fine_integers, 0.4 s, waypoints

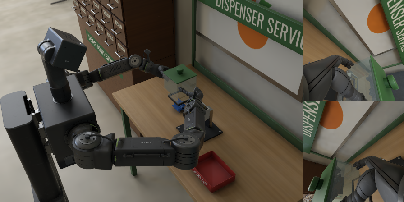R 602 78 1038, -9 100 -1, 89 7 -44, 81, tips 13 -12 102, 20 89 104, 5 90 105, -8 34 55, -18 33 50. L 585 207 1039, 16 -99 -2, -88 -15 44, 81, tips 13 12 103, 20 -89 104, 5 -89 105, -8 -34 56, -18 -33 50. Base. Camera 1 -973 1945, 29 73 -62, 91 -42 -7
60237,7774,103830,-13560,-9259,-7917,8060,1282,-1166,10218,1984,8892,10431,509,8986,10530,-830,3394,5542,-1807,3322,5028,58541,20748,103876,14937,-7699,9795,8060,1322,1181,10281,1982,-8897,10429,517,-8945,10488,-827,-3392,5562,-1778,-3304,5026,0,0,0

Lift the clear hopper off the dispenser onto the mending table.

54529,16218,100000,-13183,-9514,-7462,7294,1274,-635,10305,1988,8896,10429,553,8517,10612,-843,3345,5570,-1794,3275,5057,52571,27742,100005,14999,-7394,10007,8060,1503,1124,10336,1988,-8900,10427,574,-8494,10628,-832,-3420,5570,-1770,-3278,5117,-6,4,4
